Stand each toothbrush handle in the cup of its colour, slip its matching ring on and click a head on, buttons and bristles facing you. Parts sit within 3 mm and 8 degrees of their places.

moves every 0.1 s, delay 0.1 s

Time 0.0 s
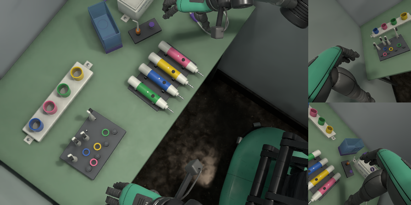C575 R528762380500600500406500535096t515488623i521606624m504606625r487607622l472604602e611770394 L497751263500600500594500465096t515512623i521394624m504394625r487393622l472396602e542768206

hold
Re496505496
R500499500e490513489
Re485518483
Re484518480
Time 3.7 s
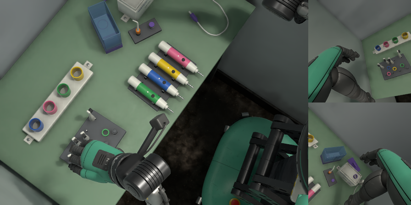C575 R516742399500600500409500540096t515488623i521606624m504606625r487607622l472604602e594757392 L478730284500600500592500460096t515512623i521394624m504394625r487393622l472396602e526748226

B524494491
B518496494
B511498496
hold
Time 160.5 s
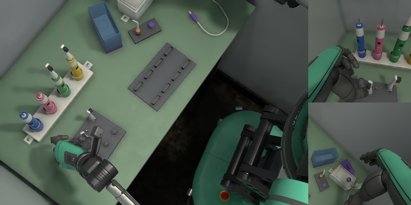C575 R511740408500600500410500543096t515488623i521606624m504606625r487607622l472604602e590754403 L450800305501585553600502494014t517474606i517433608m506457574r490459566l478461560e536776225

L510531493503495499500
L507525505502497499500
L503518510
L501511510
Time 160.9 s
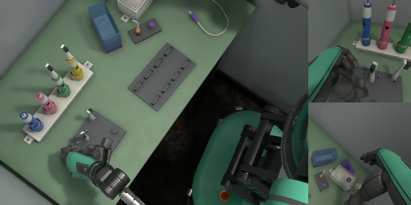C575 R511740408500600500410500543096t515488623i521606624m504606625r487607622l472604602e590754403 L454813303499583556600501501014t517474606i517433608m506457574r490460566l478461560e544781221

L500504507
L500501502
hold
hold
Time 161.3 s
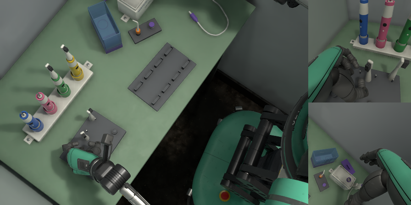C575 R511740408500600500410500543096t515488623i521606624m504606625r487607622l472604602e590754403 L454815305499583556600501501014t517474606i517433608m506457574r490460566l478461560e544783223

L501503503500497500500
L501506507499495500500
L501508510499496500500
L499508511
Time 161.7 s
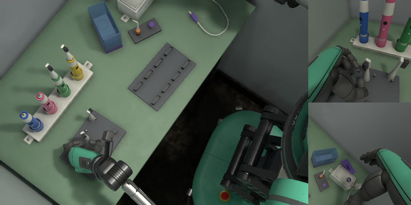C575 R511740408500600500410500543096t515488623i521606624m504606625r487607622l472604602e590754403 L454817308496583555600501506014t517474606i517433608m506457574r490460566l478461560e545785226

L499508510
L500506508
hold
L500500501
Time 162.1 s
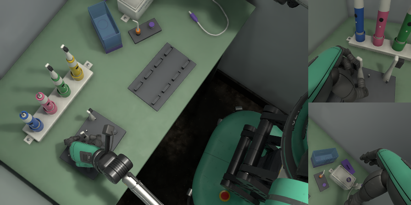C575 R511740408500600500410500543096t515488623i521606624m504606625r487607622l472604602e590754403 L454820311496583555600501506014t517474606i517433608m506457574r490460566l478461560e545786229

hold
hold
Lt500497500i500503500
Lt501495500i501505500
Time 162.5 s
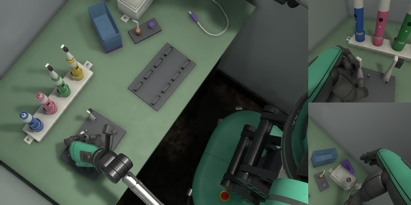C575 R511740408500600500410500543096t515488623i521606624m504606625r487607622l472604602e590754403 L454820311496583555600501506013t517473606i517433608m506457574r490460566l478461560e545786229

hold
Lt500497500i500505500
Li500505500
Lt500499500i501505500
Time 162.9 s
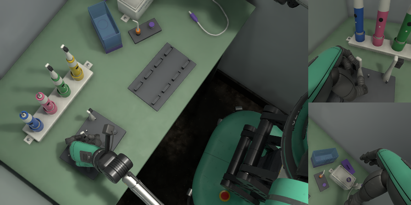C575 R511740408500600500410500543096t515488623i521606624m504606625r487607622l472604602e590754403 L454820311496583555600501506006t518469606i518438608m506457574r490460566l478461560e545786229

Lt500498500i501505500
Lt500497500i500505500
Lt500496500i500505500
Lt500500499i500501499
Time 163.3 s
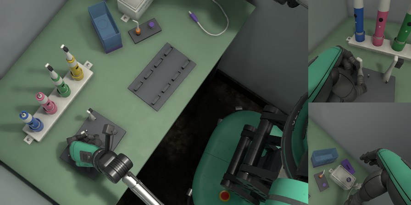C575 R511740408500600500410500543096t515488623i521606624m504606625r487607622l472604602e590754403 L454819311496583555600501506002t517467607i518443609m506457574r490460566l478461560e545786229

Lt501496497i501504497m500500499r500500498l501500498
Lt501493496i502507495m500500497r500500497l501500497
L500499500
L500493500t500492496i501509495m500500497r500500497l501500497
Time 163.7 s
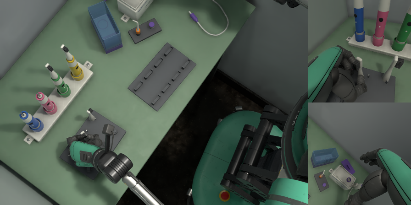C575 R511740408500600500410500543096t515488623i521606624m504606625r487607622l472604602e590754403 L454820311496583555600501506002t518467606i519443608m506456572r490460564l479461558e545786229

L499485501m500500497r500500497e495496496
L495477503500499500500m500500497l501500497
L491470507500497500500m500500497r500500497
L485463511500493500500
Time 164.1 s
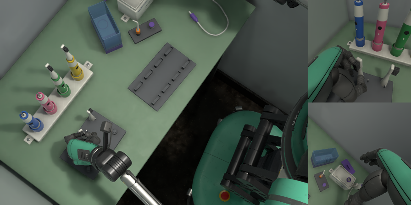C575 R511740408500600500410500543096t515488623i521606624m504606625r487607622l472604602e590754403 L452812312495583555600501508002t518467607i518443608m506456568r490460561l479461555e543784229

L481459514500490500500m500500497r500499497l500499498
L479457516500489500500
L479456517500488500500m500500497r500499498
L478456517500487500500m500499498r500499498l500499499
